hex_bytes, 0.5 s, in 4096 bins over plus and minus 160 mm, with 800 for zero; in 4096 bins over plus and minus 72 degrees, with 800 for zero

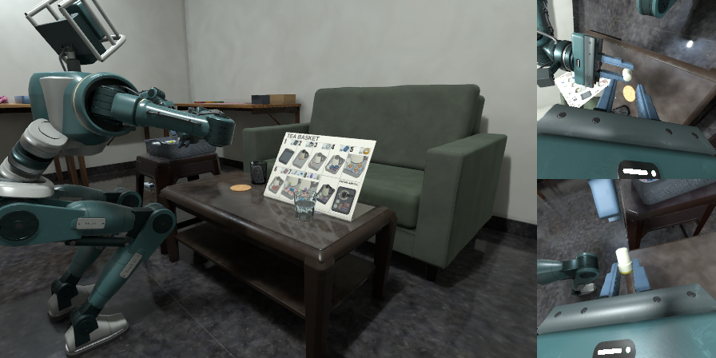R -372 196 1295, -57 61 55, 70 0 72, 22. L -413 136 1336, 50 71 -50, -51 71 49, 34. Base. Camera 817, 0 26 96, 100 1 0

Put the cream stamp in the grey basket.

800800800800800800D187F981D9D6800800800B13800800800
